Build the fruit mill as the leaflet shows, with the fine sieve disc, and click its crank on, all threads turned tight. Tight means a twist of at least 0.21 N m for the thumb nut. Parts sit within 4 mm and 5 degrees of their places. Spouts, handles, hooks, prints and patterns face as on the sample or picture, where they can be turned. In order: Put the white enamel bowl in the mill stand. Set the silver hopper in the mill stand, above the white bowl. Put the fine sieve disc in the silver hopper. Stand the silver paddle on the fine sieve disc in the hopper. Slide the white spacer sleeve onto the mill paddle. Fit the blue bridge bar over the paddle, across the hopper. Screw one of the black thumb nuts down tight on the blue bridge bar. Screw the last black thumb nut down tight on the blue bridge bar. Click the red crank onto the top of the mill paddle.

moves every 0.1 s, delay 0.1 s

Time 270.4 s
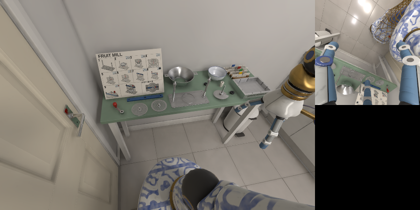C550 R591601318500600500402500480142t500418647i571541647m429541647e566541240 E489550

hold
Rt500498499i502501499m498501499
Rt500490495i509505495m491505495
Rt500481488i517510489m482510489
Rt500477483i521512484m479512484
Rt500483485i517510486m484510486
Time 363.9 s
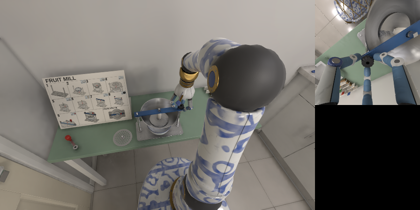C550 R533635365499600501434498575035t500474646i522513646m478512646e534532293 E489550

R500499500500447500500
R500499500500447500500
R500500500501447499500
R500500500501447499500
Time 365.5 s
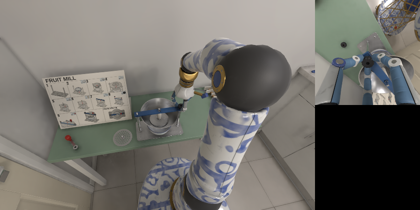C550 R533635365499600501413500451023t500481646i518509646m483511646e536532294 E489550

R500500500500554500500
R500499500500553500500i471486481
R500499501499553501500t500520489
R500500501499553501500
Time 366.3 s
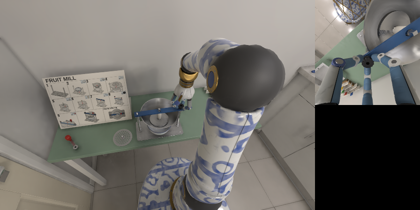C550 R533635365500600501454498589023t500481645i517509646m483510646e534532293 E489550

R501499501500553500500
R501499501500553500500
R501500501499553501500
R501500501499554501500
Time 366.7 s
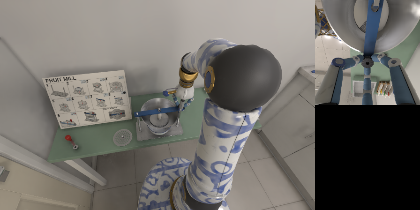C550 R532635365499600502532499595023t500481646i517509646m483509646e533532293 E489550

R501499500500554500500
R501500500500553500500
R501500500499553501500
R501499500499554501500
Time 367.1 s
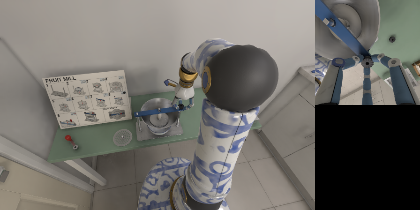C550 R532635365499600502590500543023t500481646i516509646m482509646e532532293 E489550

R501500500499554500500
R501500500499553500500
R501499500500553500500
R501500500500553500500
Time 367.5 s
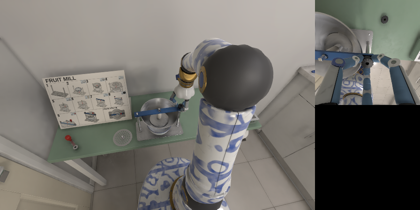C550 R533635365499600501593501465023t500481646i516510646m482508646e530532294 E489550

R500500499499553500500
R500499500499550501500t500517492i479489487m523489487
R500500500500532500500t500506498i492496497m508496497
R500500500500513500500t500499500i501500500m500499500
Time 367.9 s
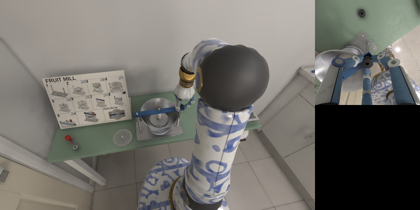C550 R533635365499600501541501409023t500481646i515510646m481508646e529532294 E489550

Rt500499500m499500500
R500500500t500498500i501501500m499500500
Rt500498499i501501499m499500499
Rt500497499i502502499m498501499
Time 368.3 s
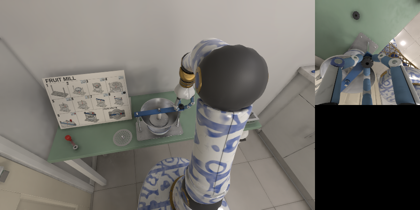C550 R533635365499600501530501405028t500478646i518511647m479510647e529532294 E489550

hold
R500500500500496500500t500499500i501501500
R500500500501478500500t500499501i503501501m499501501
R500500500501458500500m500502501
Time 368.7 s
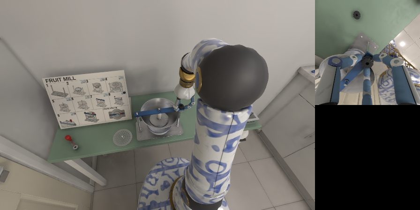C550 R533635365499600501537501407032t500476645i519512646m477510646e529532294 E489550

R500499500501449499500t500499501
R500499500501447499500
R500500499500447500500t500499500i501500500
R501500499500447500500
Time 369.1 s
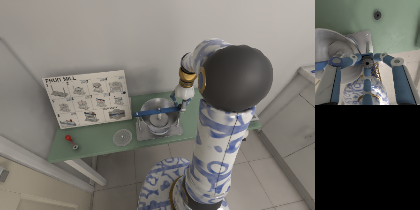C550 R533635365500600502591501458035t500475646i522513646m477512647e530532293 E489550

R500500500501446500500
R500500500501446500500
R500500500501447499500
R500500500501447499500
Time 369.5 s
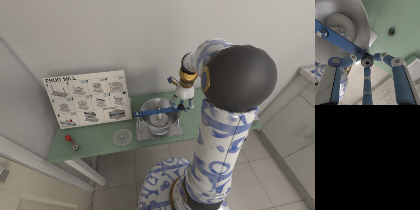C550 R533635365499600502593500536036t500474646i522513646m477512647e531532293 E489550

R500500500500447500500
R500500500500447500500
R500500500501447499500
R500499500501447499500
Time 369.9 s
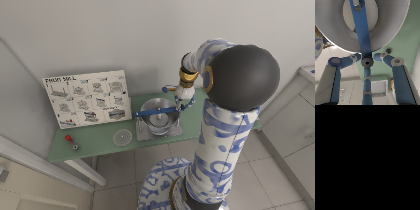C550 R532635365499600502539499592036t500474646i522513646m477512647e532532293 E489550

R500499500500447500500
R501500500500447500500
R500500500501447500500
R500500500501447499500
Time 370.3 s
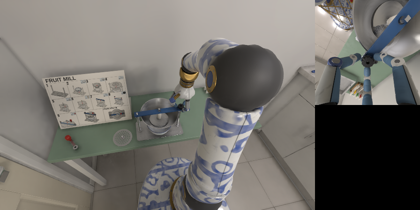C550 R533635365499600501461498592036t500474646i522513646m477512647e533532293 E489550

R500500500501446499500
R500500500500446499500
R500500500500447500500e506500501
R500500500501447500500
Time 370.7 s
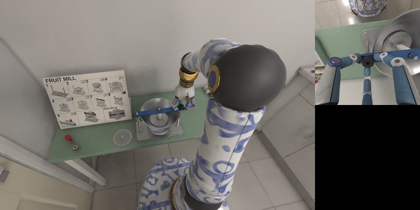C550 R533635365500600501406499535036t500474646i522513646m477512647e534532294 E489550

R501500500501447500500
R500499500501447499500
R500500500501447499500
R500500500501447500500t500502500i498499500m503499500
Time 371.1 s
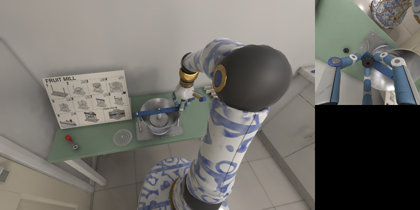C550 R533635365499600501410500457036t500474646i522513646m477512647e536532294 E489550

R500500500500447500500t500504500i496498500m505498500
R500499500500450499500t500504500m505498500
R500499500501469499500t500504500i496498500m505497500
R500500500501493500500t500504500i496497500m501500499
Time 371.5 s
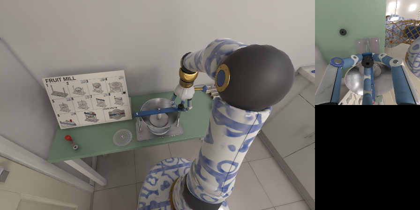C550 R533635365500600501462501407029t500478646i519511647m480511647e537532294 E489550

R501500500500521501500t500504500i500499500
R501500500499542501500t500504498i494496497m509496496
R500500500499551500500t500512494i483491491m520488490
R499500500499553500500t500519490i472487483m529482482
